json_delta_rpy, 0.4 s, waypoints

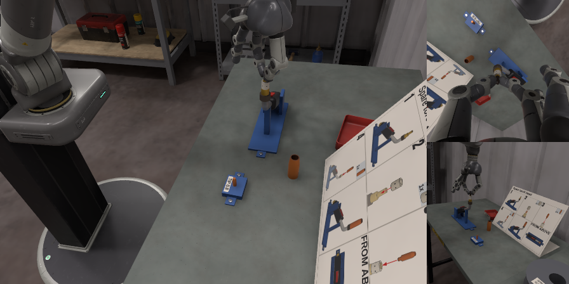R 664 26 239, -1 0 -100, -56 83 1, 2, tips 0 -14 175, 30 95 176, 0 11 177, -30 96 176. Camera 708 -630 629, -21 71 -68, 98 19 -9

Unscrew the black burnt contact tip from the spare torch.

{"arm": {"position": {"x": -0.4, "y": -0.6, "z": 1.7}, "rotation": {"roll": -0.1, "pitch": 0.0, "yaw": 35.2}, "grip": 0.00, "thumb": {"thumb_x": 0.0, "thumb_y": 32.8, "thumb_z": -19.5}, "index": {"index_x": 0.0, "index_y": -0.3, "index_z": 0.1}, "middle": {"middle_x": 0.0, "middle_y": -49.9, "middle_z": -37.6}, "ring": {"ring_x": 0.0, "ring_y": -0.1, "ring_z": 0.1}}}
